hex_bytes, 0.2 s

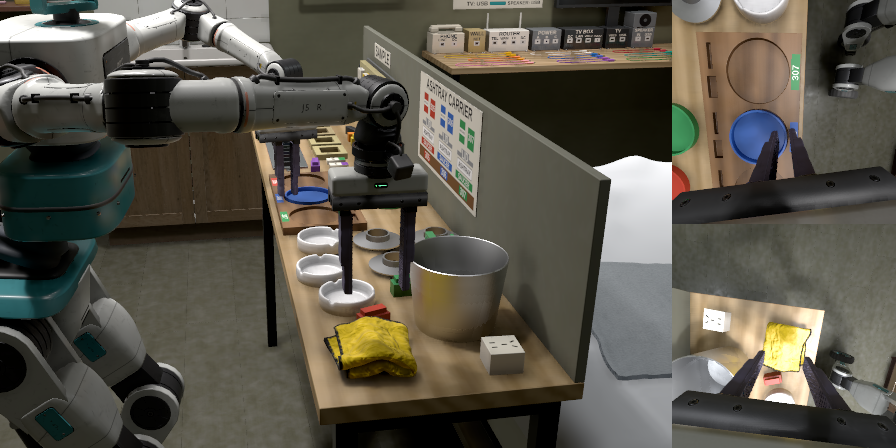R 55 478 995, 0 100 0, -99 0 -15, 70. L -110 563 1652, 0 100 0, -95 0 -31, 19. Base. Camera 606, 0 36 93, 100 0 0

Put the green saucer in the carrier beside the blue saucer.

80080080080080080073F8606BE784802803787D9C800800800
